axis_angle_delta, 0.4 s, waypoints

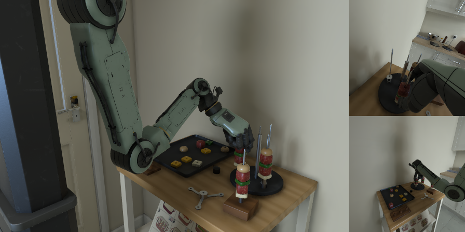R 586 -68 141, 35 1 -94, 4 -100 0, 29, tips 20 23 148, 19 89 150, 8 52 88, -13 49 79. Base. Camera -253 -614 584, 65 69 -32, 73 -69 -1

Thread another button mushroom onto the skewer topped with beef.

position: -2.7 5.2 1.4; rotation: 0.61 0.79 -0.04 0.4; gripper: 2.8; thumb: 0.0 0.0 0.0; index: 0.0 0.0 0.0; middle: -0.1 0.0 0.1; ring: 0.0 0.0 0.0
base: 0.0 0.0 0.0
